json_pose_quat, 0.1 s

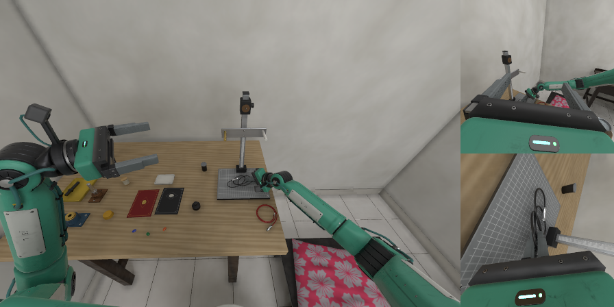R 711 -45 50, 47 64 -61, 37 49 79, 3. L 425 219 498, 52 -85 -7, -85 -51 -11, 110. Camera 139 7 723, 76 6 -65, 8 -100 0
{"right": {"position": [0.711, -0.045, 0.050], "rotation": [0.135, 0.284, 0.852, 0.418], "gripper": 0.003}, "left": {"position": [0.425, 0.219, 0.498], "rotation": [0.298, 0.617, -0.393, 0.613], "gripper": 0.110}}

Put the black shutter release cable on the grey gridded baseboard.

{"right": {"position": [0.711, -0.044, 0.049], "gripper": 0.024}}
